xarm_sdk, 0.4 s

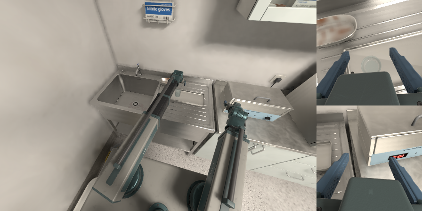R 637 -361 224, 82 -27 -50, -31 -95 0, 80. L 862 28 157, 61 -11 -78, -17 -98 0, 80. Camera 36 19 800, 61 17 -77, 26 -97 0
right.set_servo_cartesian([636.9, -360.7, 224.5, -179.9, -60.0, -18.1])
right.set_gripper_position(850)
left.set_servo_cartesian([861.9, 28.2, 157.2, -179.9, -38.6, -10.1])
left.set_gripper_position(845)

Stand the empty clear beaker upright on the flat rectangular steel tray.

finish()
